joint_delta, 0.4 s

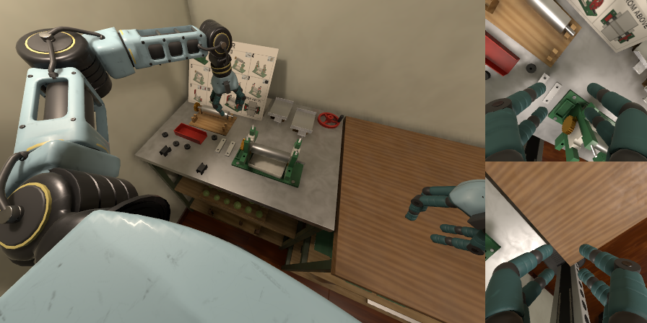R joints 89 73 -74 127 -81 102 -5, 370 -265 215, 0 0 -100, -51 -86 0, 32, tips 19 -24 131, 19 24 131, -19 24 131, -19 -25 131. L joints 111 57 -113 89 -79 78 -15, 537 319 170, 11 -5 -99, 71 -69 11, 51, tips 19 34 131, 19 -33 131, -19 -33 131, -19 33 131. Torso joints 710. Base. Head 29 56. Camera 116 34 558, 49 27 -83, 48 -88 0

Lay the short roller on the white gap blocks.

R500500500500500500500499t500499500i500500500m500501500r500499499 L401485490282485376677499t500499501i500499500r500501500 E500500
